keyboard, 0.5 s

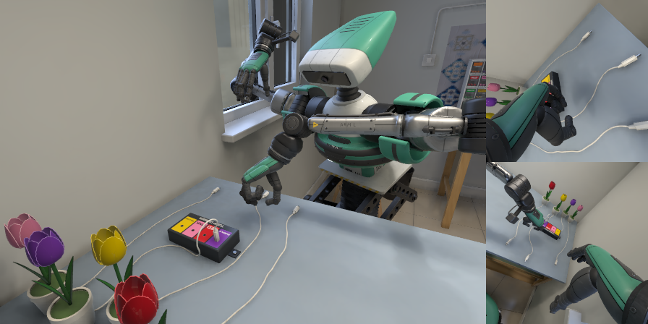R 39 124 853, 0 100 0, -65 0 -76, 96, tips 15 -12 123, 21 106 124, 4 106 125, -13 107 122, -28 104 102. L 26 354 548, 3 97 -26, 95 -11 -29, 10, tips 18 -29 106, 17 -65 108, 6 -44 74, -10 -41 66, -22 -39 59. Base. Camera 420, -2 38 92, 100 6 0

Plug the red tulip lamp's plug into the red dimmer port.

L> d50 f7 w16 i18 e5 l5
